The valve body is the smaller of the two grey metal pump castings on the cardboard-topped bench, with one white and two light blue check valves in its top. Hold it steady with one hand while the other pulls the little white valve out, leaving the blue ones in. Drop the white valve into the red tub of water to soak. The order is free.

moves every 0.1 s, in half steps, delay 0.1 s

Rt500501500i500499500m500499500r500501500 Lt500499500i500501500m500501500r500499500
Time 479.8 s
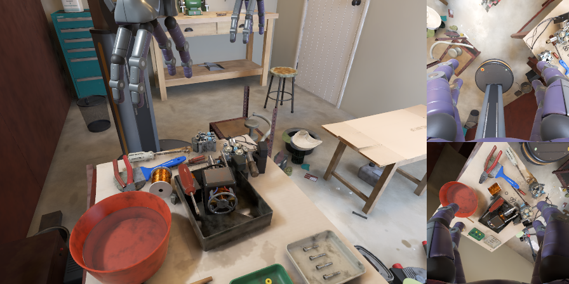C533 R470539370500600500542500591151t522413676i522587676m478587676r478413676e370468406 L528534480500600500458500409151t522588676i522412676m478412676r478588676e539483584

R501500503500496500500t500505500i500495500m500495500r500505500 L497504497499496502500t500491500i500509500m500509500r500491500
R500504504498490499500 L492508492498488504500t500488500i500512500m500512500r500488500
R502508505498484499500t500504500i500496500m500496500r500504500 L488514488497482503500t500489500i500511500m500511500r500489500
R503508508498478499500t500503500i500496500m500496500r500504500 L484518486496476505500t500493500i500511500m500511500r500489500
R502510510496474498500t500503500i500496500m500496500r500504500 L481522483495472507500t500495500i500511500m500511500r500489500
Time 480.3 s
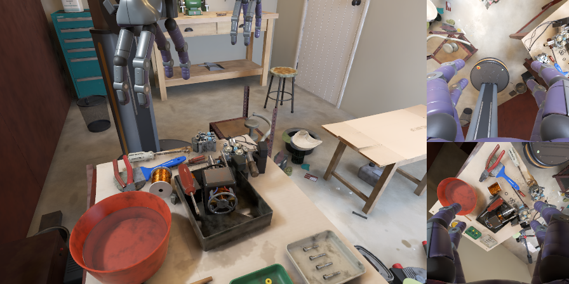C533 R470540371500600499533501594144t522418676i522581676m478581676r478419676e370468406 L526537478498600498468498405130t522574676i522426676m478426676r478574676e539484584

R504512511496470498500t500503500i500496500m500496500r500504500 L478526480494468508500t500495500i500511500m500511500r500489500
R504512511496468498500t500503500i500496500m500496500r500504500 L477528479494466508500t500494500i500511500m500511500r500489500
R504514511496468498500t500503500i500496500m500496500r500504500 L477528477494466508500t500493500i500504500m500504500r500496500
R504512511496470498500t500503500i500497500m500497500r500503500 L479526478492466508500t500492500i500504500m500504500r500496500
R503514512496470500500t500503500i500497500m500497500r500503500 L478526480492466508500t500497500i500501500m500501500r500499500
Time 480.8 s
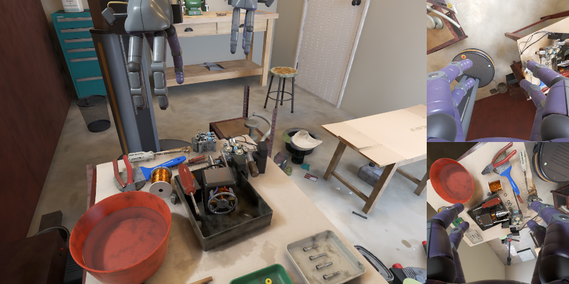C533 R471544374502600496504504600132t522424676i522574676m478574676r478426676e369469407 L519544472492599492499492400106t522565676i522440676m478440676r478560676e539489582

R503512512496468498500t500503500i500497500m500497500r500503500 L477526479494466508500t500494501i500516500m500516500r500484500
R504512511496468498500t500503500i500497500m500497500r500503500 L477526479494466508500t500499500i500502500m500502500r500498500
R503512508496470498500t500503500i500496500m500496500r500504500 L477528479494468508500t500495500i500506500m500506500r500494500
R504514511496470498500t500503500 L477528479494468508500t500498499i500494500m500494500r500506500
R503514512496468498500t500503500i500496500m500496500r500504500 L477528479492466508500
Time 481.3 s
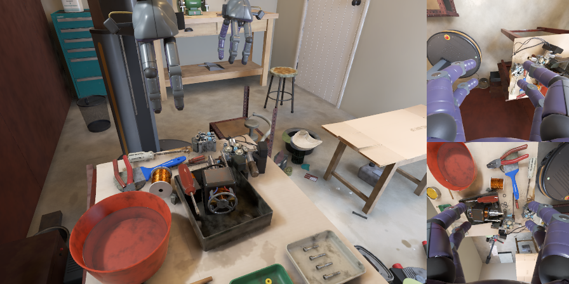C533 R472547376505600493475508596122t522429676i522570676m478570676r478430676e368468407 L513551466488598483532488406092t522558676i522447676m478447676r478553676e539494581

R503512512496468498500t500503500i500496500m500496500r500504500 L477526479492466508500
R503512512496470498500t500503500i500496500m500496500r500504500 L477526479494466508500
R504512511496470498500t500503500i500496500m500496500r500504500 L477526479494466508500
R502514510496470498500t500503500i500496500m500496500r500504500 L477526479492466508500
R504514511496468498500t500503500i500496500m500496500r500504500 L477526479492466508500
